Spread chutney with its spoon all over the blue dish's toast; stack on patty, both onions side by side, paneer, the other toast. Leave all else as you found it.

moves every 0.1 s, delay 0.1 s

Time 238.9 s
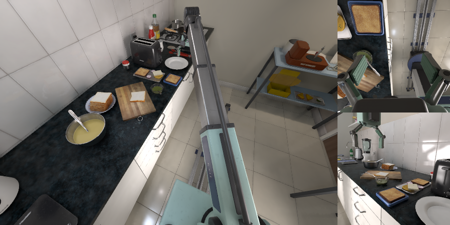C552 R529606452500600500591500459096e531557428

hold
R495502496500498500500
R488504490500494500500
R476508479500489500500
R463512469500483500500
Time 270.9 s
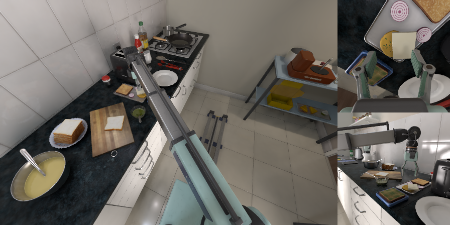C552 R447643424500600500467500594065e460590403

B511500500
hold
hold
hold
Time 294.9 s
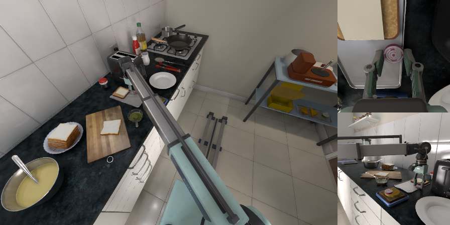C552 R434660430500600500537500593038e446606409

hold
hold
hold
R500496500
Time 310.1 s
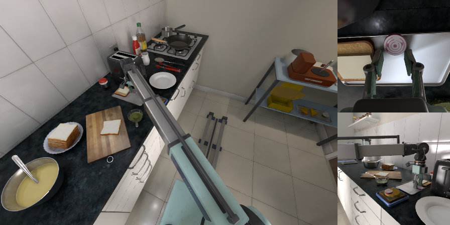C552 R434661429496600502591505459039e449606406

R501502494
R501501497
R501496498499500498500
R501491499498500495500
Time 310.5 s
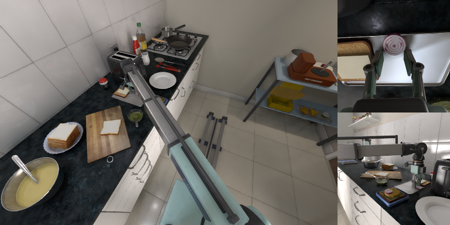C552 R435661427495600502591505459039e450606404

R500490499
R500493500
R500498500499500499500
hold
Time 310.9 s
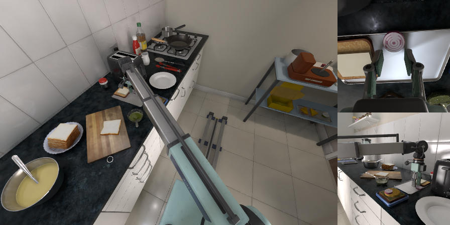C552 R435658426500600500591500459039e448604405

hold
hold
hold
hold
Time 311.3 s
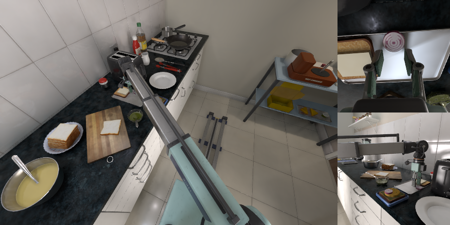C552 R435658426500600500591500459040e447604405

R502500502500498500508
R504500504500496500500
R505500508
R506501511
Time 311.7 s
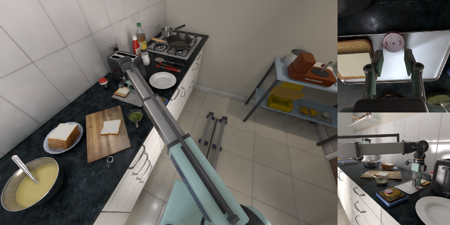C552 R436658427500600500592500461043e448604406

R504505509
R502509505
R500508501
R500505500
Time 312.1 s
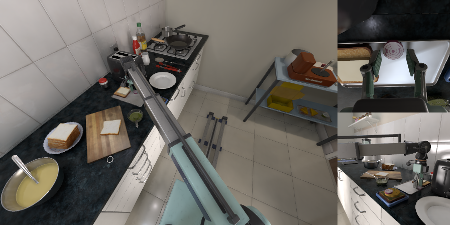C552 R437660430500600500592500462048e449606408

hold
R500500500500500500487
hold
hold
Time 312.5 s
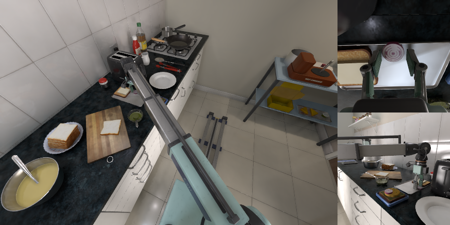C552 R437661430500600500592500462044e449606408

hold
hold
hold
R500503500501500500500
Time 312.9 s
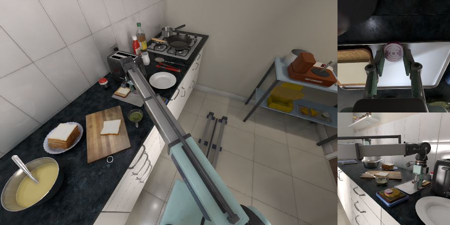C552 R437661430500600500592500462035e449606408

R500505499503500499500
R500505499507500497500
R499504498512500495500
R499504498516500493500
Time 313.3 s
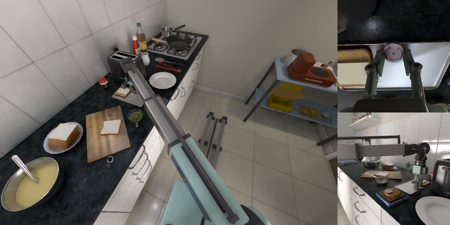C552 R437661430502600505592500462035e448607405

R499504498518500493500
R499504498519500492500
R499504497519500492500
R499505497519500492500
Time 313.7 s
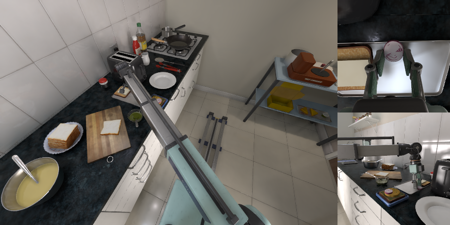C552 R436661429510596525592500462035e443608393

R499505497518500492500
R499505499513500495500
hold
hold
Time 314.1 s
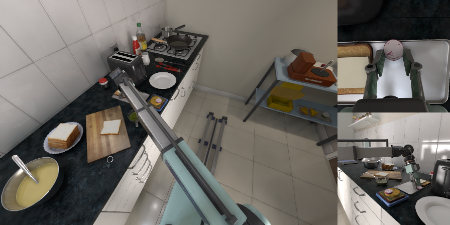C552 R436660428517589542592500462035e441611384

R500506501
hold
hold
hold
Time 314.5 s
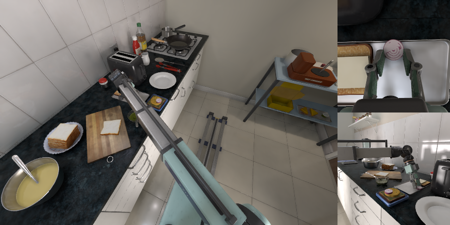C552 R436660428518588543592500462035e440612383

hold
R500502501499500500500
R501499501497500501509
R501498501494500503500
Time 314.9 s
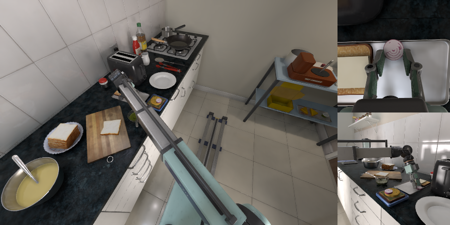C552 R436660428518589543592500462035e440611384

R502497502490500504500
R502498503485500506500
R501499503482501508509
R502501501483506509500
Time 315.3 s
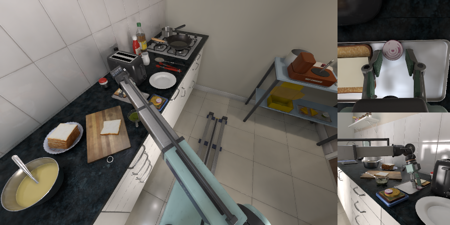C552 R437660428513594531592500462047e444608391

R503501499486512510509
R504503497488516509500
R504503497489518509509
R505504497489519509500
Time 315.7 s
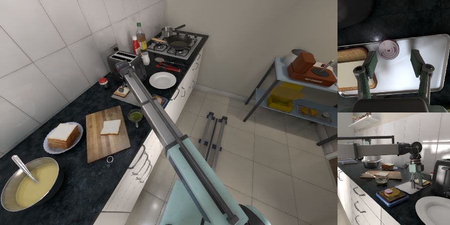C552 R438660428505599514586503450066e448606400

R504504496490519509500
R503506497492514507500
R502508499
R500508500
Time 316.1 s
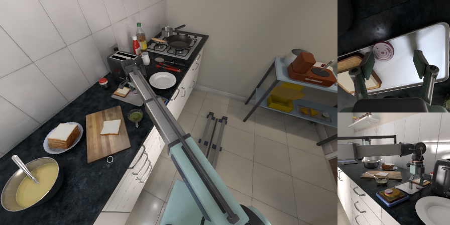C552 R439662427497600503574504433072e453607404

R500507500500500500496
hold
R501505499500500500491
R501505499
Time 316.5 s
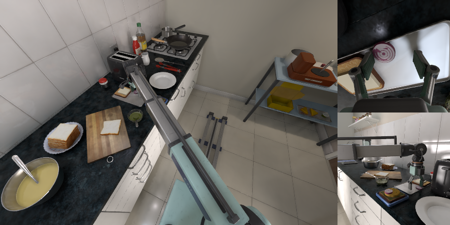C552 R439662427497600502574504433065e453608404

R502506498
hold
R501505499
hold
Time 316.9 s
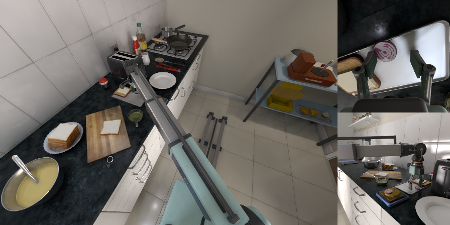C552 R439662427497600502574504432064e453608404

hold
hold
R500505500501499500495
R501505500501501501500
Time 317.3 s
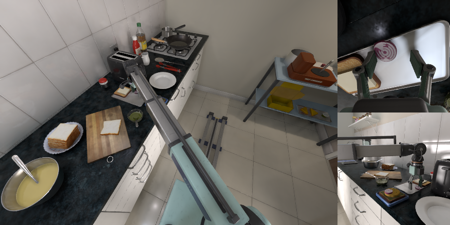C552 R440662427497600502573504432064e453608404

R502504500
R502504500500502501500
hold
hold
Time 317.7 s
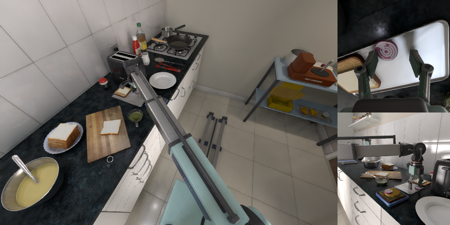C552 R440662426497600503573504431061e454607403

hold
hold
hold
R501505500501500500496
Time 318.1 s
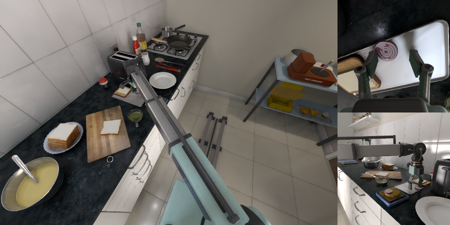C552 R440662426497600503572504431061e454607403

R501505499501500500492
R502505499
R501506499501500501495
R502505498
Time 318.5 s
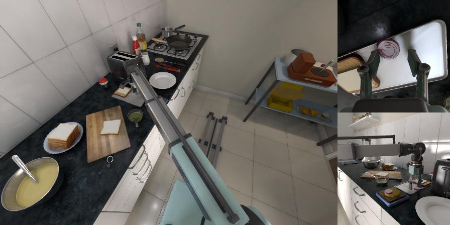C552 R441662426497600503572504431051e454607403

hold
R501506499
hold
hold
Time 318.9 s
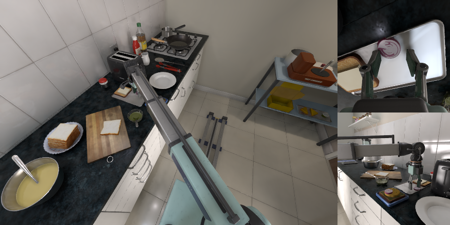C552 R441661425496600503572505431049e455607402

R500505501500500501503
R499504501
R499501501500500500500
R500497501500499500514
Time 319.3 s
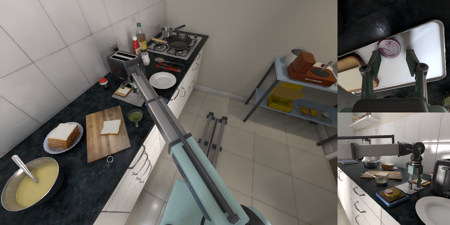C552 R441661425496600503572505431053e455607402

R501497501500497499500
R504497500499494499512
R506500499499493499500
R508503498499492499511
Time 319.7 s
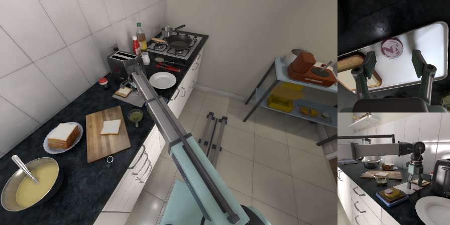C552 R442661425497600502575504434076e456606402

R509505497500492500500
R508506497500492500500
R506507498
R503508499500497500497
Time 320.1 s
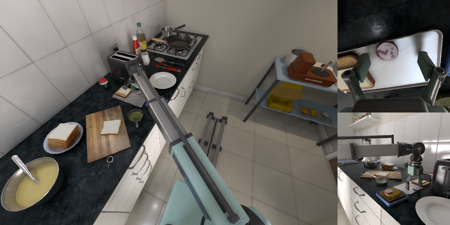C552 R444662424497600502581503441086e458608401

R502508499
hold
R501505500
hold
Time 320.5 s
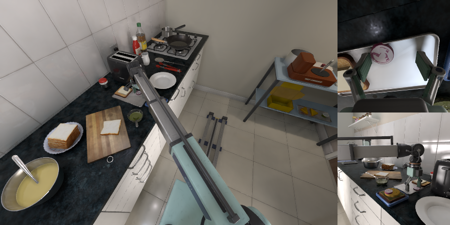C552 R445664424497600502582503442083e458609401

hold
hold
hold
hold
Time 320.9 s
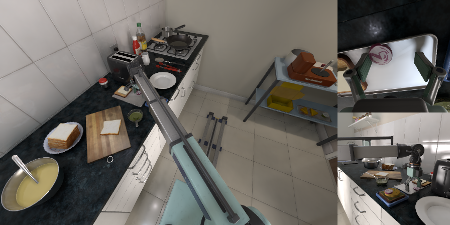C552 R445664424498600501582503442082e458609402

hold
R500503500501500501495
R501503499501500501491
R502502499501501502500
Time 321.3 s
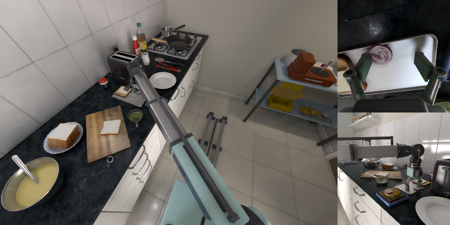C552 R445664424498600502582503442082e459609401

R502501499502501503488
R502502499502502503500
R502502499503502504494
R502501499503503505500
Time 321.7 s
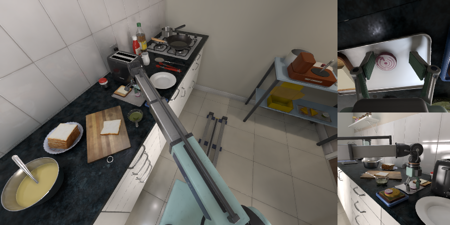C552 R446663424495600503581506442067e461608399

R503501499504503505497
R503500498504502506500
R503499498504502506495
R503498498504502506500
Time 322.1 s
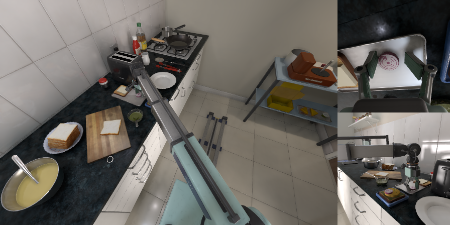C552 R447663423490599508579513440058e465608396

R503498498504502505500
R502499498503502504500
hold
hold
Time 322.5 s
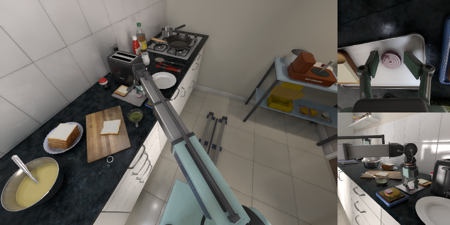C552 R448662422485598512577520439057e468608393

hold
R500497501498500498500
R499493501496499495496
R497493500494496492500
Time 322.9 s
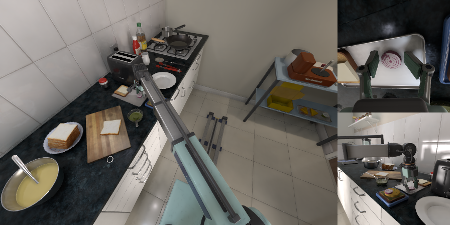C552 R448662422485598511577518438057e467607394

R494495498493492490490
R492500497493489490500
R492502497494488490500
R494503497495491493500
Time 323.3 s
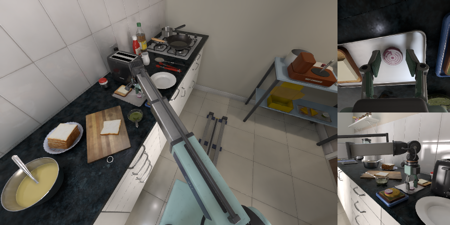C552 R447660422495600503583505445050e460606398

hold
R500502500
R500501500500500500500
hold
